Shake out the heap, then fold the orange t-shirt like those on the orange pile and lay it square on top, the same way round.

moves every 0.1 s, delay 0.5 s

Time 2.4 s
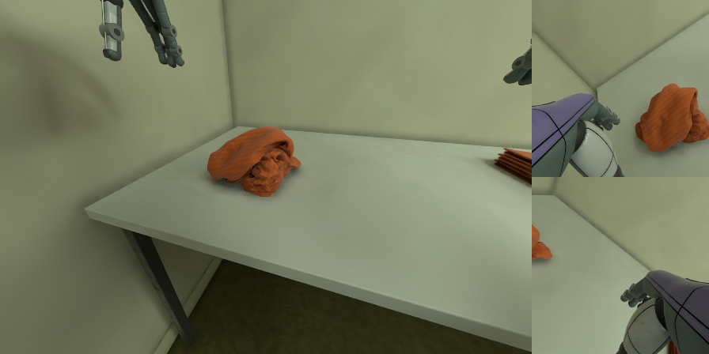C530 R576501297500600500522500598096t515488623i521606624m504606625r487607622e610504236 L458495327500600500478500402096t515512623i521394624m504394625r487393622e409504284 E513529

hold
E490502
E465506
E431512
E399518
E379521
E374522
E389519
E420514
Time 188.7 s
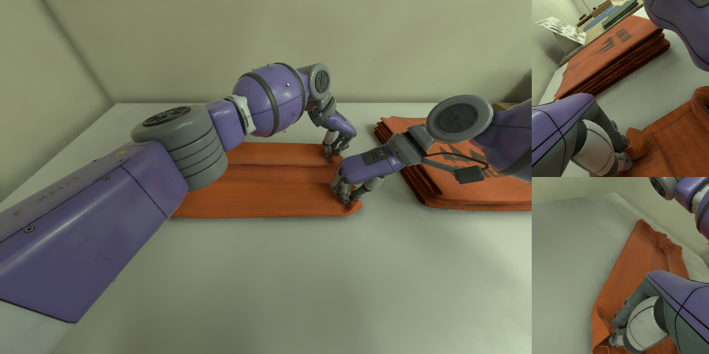C549 R548588308500600500400499505000t515537625i522552626m503553625r487548622e619527254 L549588346500600500401500489000t515464625i521450626m508450625r488453622e473540295 E500549

hold
L500504500
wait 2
R500502500 L500503500
R500499500 L500499500
R499494500 L499495500
R499490500 L498491500e495492502
R498488500 L498488500e496489503
R498489500 L498488500e496489502
R499490500 L499490499e497492502
R499493500 L499493500e498494501
hold
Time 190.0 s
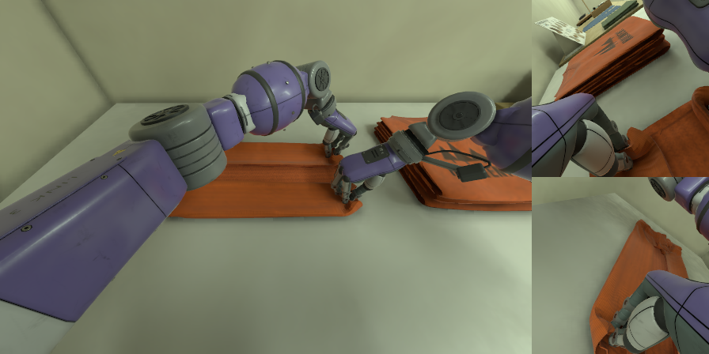C549 R548585307500600500400500504000t515537625i522552626m503553625r487547622e619526254 L549586346500600500401500490000t515464625i521450626m508450625r488453622e472538295 E500549

hold
hold
hold
hold
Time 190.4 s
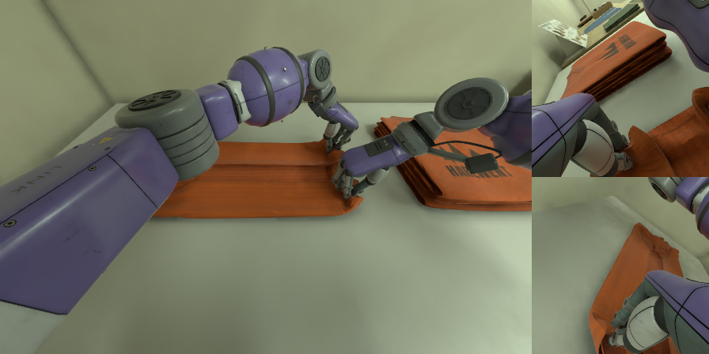C549 R547581307500600500400500505000t515537625i522552626m503553625r487547622e619525254 L548582346500600500401500490000t515464625i521450626m508450625r488453622e471535296 E500549

R496494500 L495494500500500499500
R490487500 L490487500500499498500
R483478500500499500500 L482478501501499498500e474489506
R478473500500498500500 L478472500500499497500e467486504
R476470500 L476469500500498497500
R475470500500498500500 L475470500500498496500
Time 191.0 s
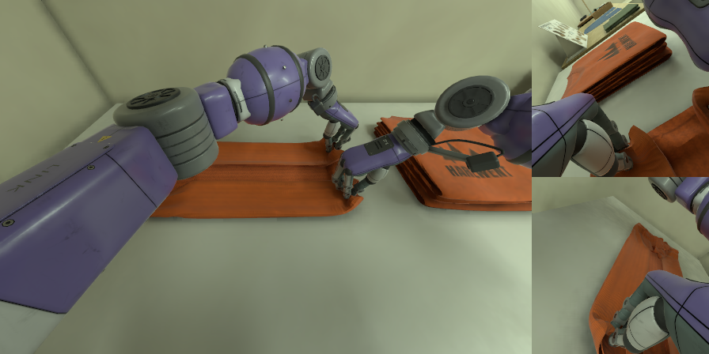C549 R547581307500600500400500505000t515537625i522552626m503553625r487547622e619525254 L548581346500600500401500490000t515464625i521450626m508450625r488453622e470534296 E500549

R474471500 L474471500500498496500
R472474500500498500500 L471474500500498497500
R470476500500498500500 L470476500500499497500
R469478500500497500500 L468478500500499497500
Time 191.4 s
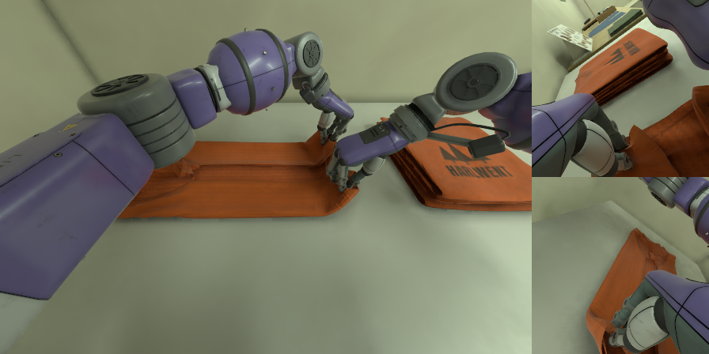C549 R540572307500600500400500503000t515537625i522552626m503553625r487547622e616520259 L541572346504600501401504488000t515464625i521450626m508450625r488453622e457529298 E500549

R468479500500497500500e479482519 L467480500500498497500e469493495
R467480500 L467480500500498497500e469494493
R467482500500498500500 L467481500500499497500e471495492
R465483500500497500500 L465483500500500497500e472496492
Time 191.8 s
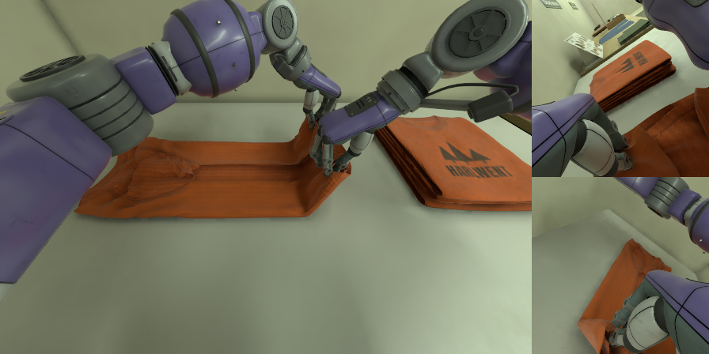C549 R528560307500600500400500500000t515537625i522552626m503553625r487547622e610515267 L529560346508600502402508485000t515464625i521450626m508450625r488453622e444526298 E500549

R465486500500497500500 L464486500500500498500
R465486500500497501500 L464487500500500498500
R470489500500497501500 L470490500
R479492500 L479493500500500499500
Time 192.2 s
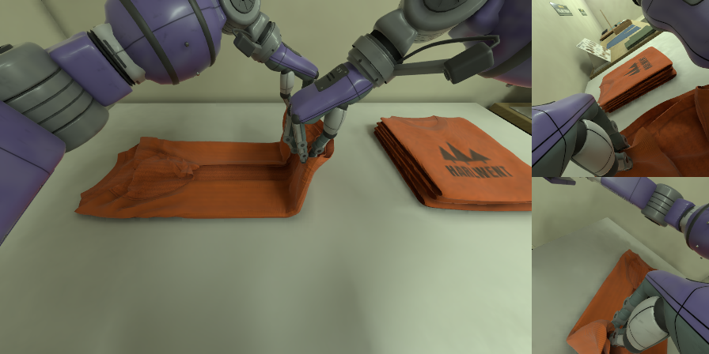C549 R515552307500600500400500497000t515537625i522552626m503553625r487547622e600508275 L516552346513599502402513483000t515464625i521450626m508450625r488453622e431524295 E500549

R489496500500499500500 L489496500
hold
hold
hold
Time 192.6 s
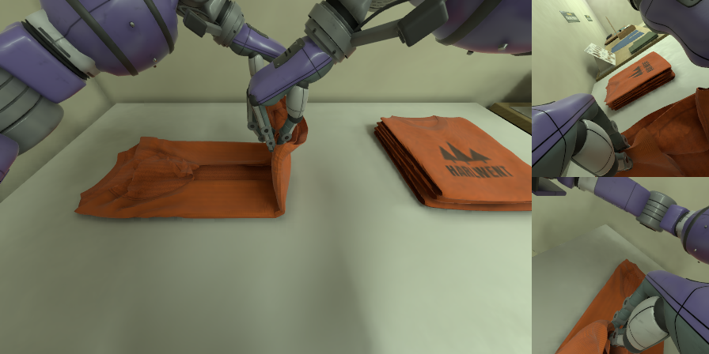C549 R501545307500600500400500492000t515537625i522552626m503553625r487547622e590503281 L501545346516599503403517483000t515464625i521450626m508450625r488453622e421524292 E500549

hold
hold
B500503500
B500508500
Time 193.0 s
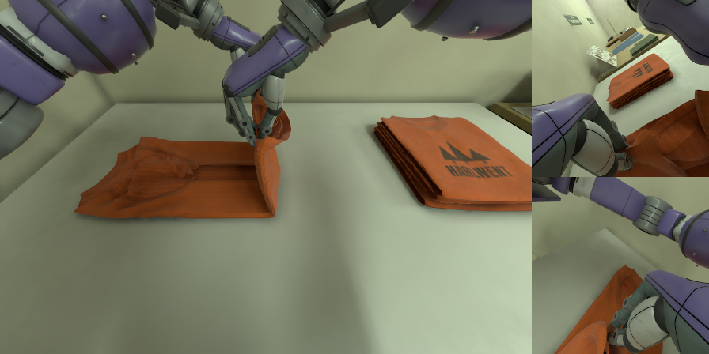C549 R496544307500600500400500491000t515537625i522552626m503553625r487547622e587502283 L497544346517598503403517483000t515464625i521450626m508450625r488453622e419524291 E500549

B500515500
B500522500
B500528500
B500533500
B499535500
